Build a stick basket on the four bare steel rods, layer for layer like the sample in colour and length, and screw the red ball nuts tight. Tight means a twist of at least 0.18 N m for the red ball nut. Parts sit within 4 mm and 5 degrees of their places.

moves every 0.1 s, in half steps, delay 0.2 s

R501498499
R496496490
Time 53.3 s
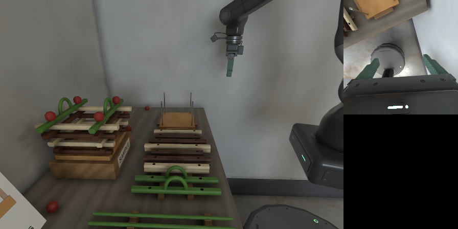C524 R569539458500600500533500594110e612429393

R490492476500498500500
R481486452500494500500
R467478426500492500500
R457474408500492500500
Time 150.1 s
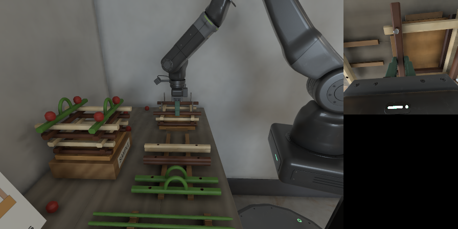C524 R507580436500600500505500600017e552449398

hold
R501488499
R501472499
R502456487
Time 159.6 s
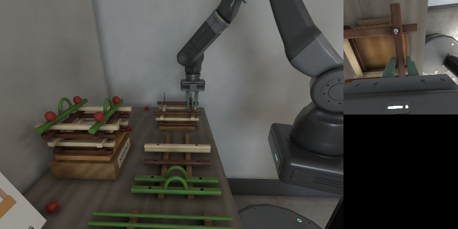C524 R525577452500600500600500495027e562446407

R500466497500498500500
R499446484500488500500
R495432466500476500500
R486438432500462500500
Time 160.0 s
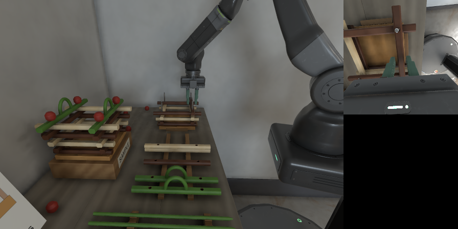C524 R525572452500600500600500497027e564444406

R478456404500450500500
R475474390500444500500
R475488387500442500500
R474500385500438500500
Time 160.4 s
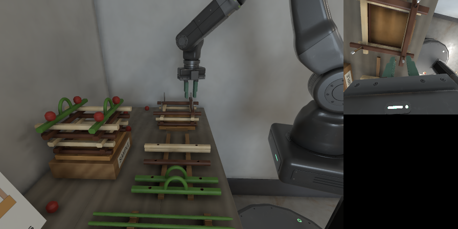C524 R521560435500600500596500529027e570436394

R475508384500436500500
R475514384500436500500
R474518385497436500500
R474524388497438500500
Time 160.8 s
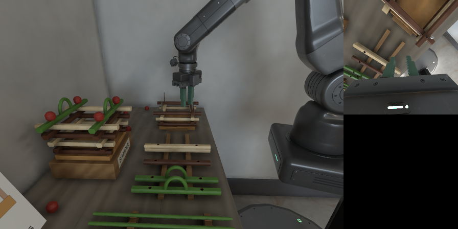C524 R515560410500600501572499570027e571434381

R475532390499440501500
R475540390499444501500
R478544395500448500500
R481554412500460500500
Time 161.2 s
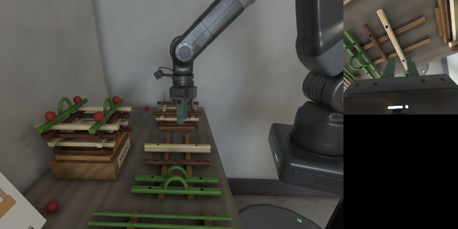C524 R509567385500600501532499595027e566435370

R485560433497472500500
R492552463497486500500
R497536489
R501518501
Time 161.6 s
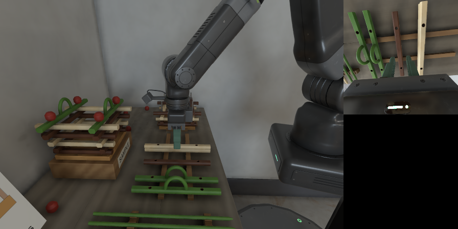C524 R505579368501600501505499600027e556442360

hold
hold
R503498500
hold
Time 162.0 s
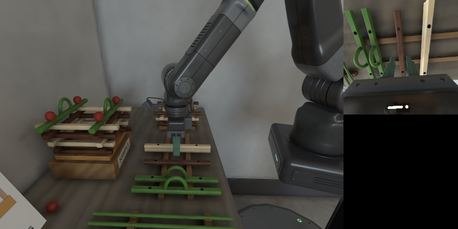C524 R505582367500600500505500600027e552444359

hold
hold
R503498503
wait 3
R503514500
R503530500
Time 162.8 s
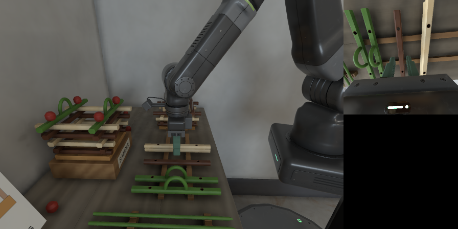C524 R505582367500600500505500600027e552444359

R501544501
R501550501
R501542501
R503526500
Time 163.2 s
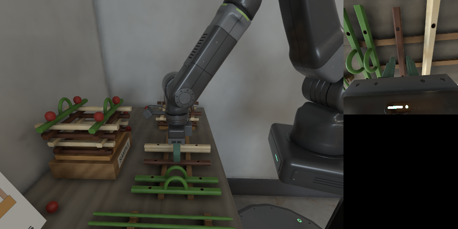C524 R505590367500600500505500600027e548448358

R503510500
hold
hold
R501498501500500500483
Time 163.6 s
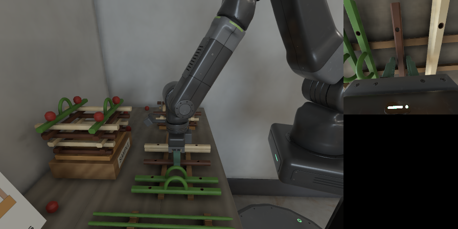C524 R505595367500600500505500600027e543452357

hold
hold
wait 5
R501484499
R501466501500502500500
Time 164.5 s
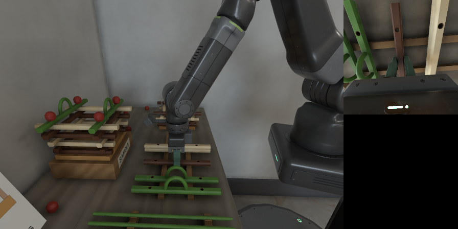C524 R505595367500600500505500600017e543452357

R500440514500514500500
R497418531500526500500
R492416558500538500500
R487424581500548500500
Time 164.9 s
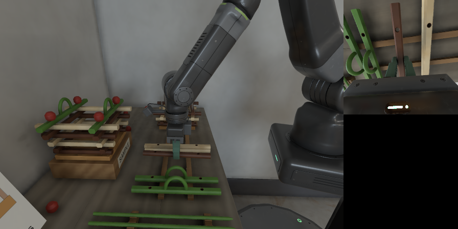C524 R505585369500600500512500599017e548448359

R484436595500554500500
R485444599501556501500
R484452603501558501500
R484458606500560500500
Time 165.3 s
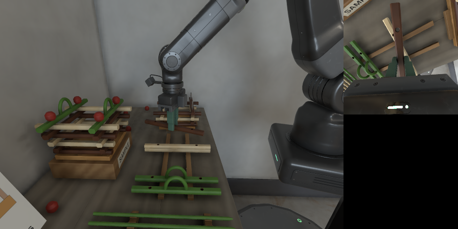C524 R502569388500600499548500588017e558440369

R484464609501560499500
R482468610501560499500
R482472610501558501500
R482476610501556501500
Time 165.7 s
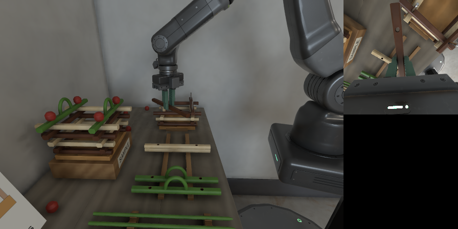C524 R498560411500600500582500557017e560439380

R482482610500554500500
R482492610500552500500
R482504605503544500500
R485514593503534500500
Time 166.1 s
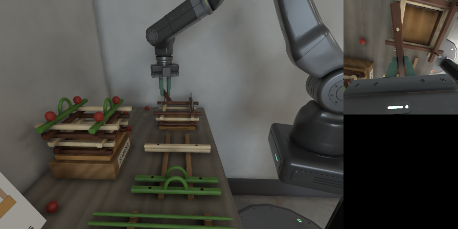C524 R493556436500600499599500517017e557444392

R491520559501520501500
R497522528
R499512507
R500504500
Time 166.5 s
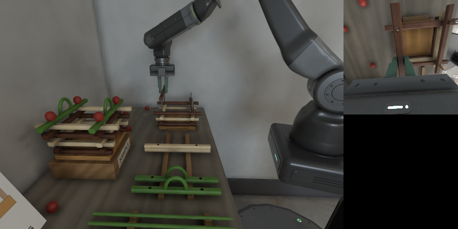C524 R491560454500600500600500495017e551451403

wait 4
R503498497
R501498496
hold
hold
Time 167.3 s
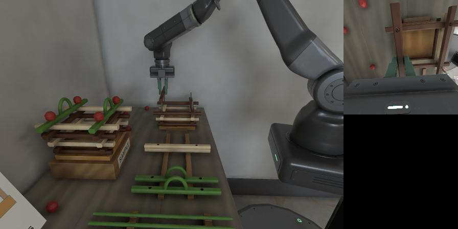C524 R490561454500600500600500495017e551452404

hold
R501506499
R501516499
R501522499
R501524499
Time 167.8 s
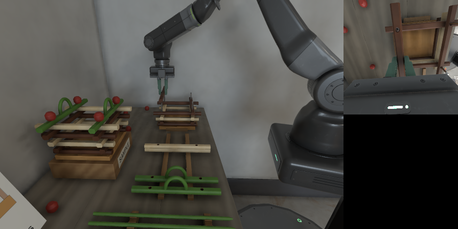C524 R490562454500600500600500495017e550452404

R501540499
R501554499
R501548499
R501530499500500500500
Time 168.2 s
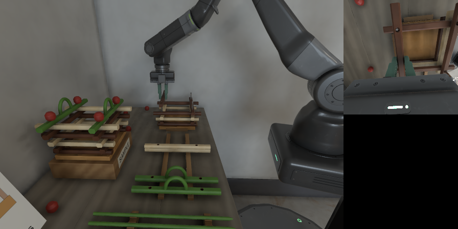C524 R490569454500600500600500495017e548455405

R501514499
hold
hold
R501498499500500500514
